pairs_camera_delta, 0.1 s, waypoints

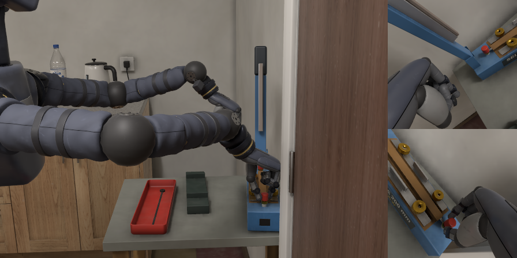R 173 162 1144, 6 97 25, 95 -13 29, 5, tips 14 34 124, 16 63 126, 7 45 63, -10 43 56, -22 42 51. L 111 15 1476, 2 97 24, -99 0 11, 0, tips 21 -44 80, 18 -47 124, 6 -43 74, -10 -40 66, -23 -38 59. Base. Camera 525, -2 -97 -24

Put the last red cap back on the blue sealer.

R: position x=+0 y=+1 z=+0 rotation rx=-0.1 ry=-0.6 rz=-0.2 grip=+5 thumb thumb_x=+0 thumb_y=-6 thumb_z=+0 index index_x=+0 index_y=+4 index_z=+0 middle middle_x=+0 middle_y=+0 middle_z=+1 ring ring_x=+0 ring_y=+0 ring_z=+1 little little_x=+1 little_y=-1 little_z=+0 | L: position x=+0 y=+0 z=+1 thumb thumb_x=+0 thumb_y=+0 thumb_z=+0 index index_x=+0 index_y=+0 index_z=+0 middle middle_x=+0 middle_y=+0 middle_z=+0 ring ring_x=+1 ring_y=+0 ring_z=+0 little little_x=+0 little_y=+0 little_z=+0 | base forward=+0 left=+0 turn_left=+0.0
